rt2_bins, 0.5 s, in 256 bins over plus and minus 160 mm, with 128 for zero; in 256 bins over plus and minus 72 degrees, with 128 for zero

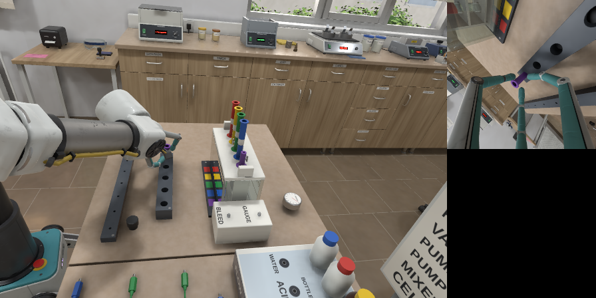R 537 -119 64, 38 56 -74, -92 17 -35, 32, tips 0 -22 200, 19 11 199, -20 12 200. Base. Camera 409 -776 526, 37 75 -55, 92 -38 10

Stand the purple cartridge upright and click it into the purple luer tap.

0 135 133 139 81 157 126 208 128 128 128 128 128 128 128 128 128 128 128 128
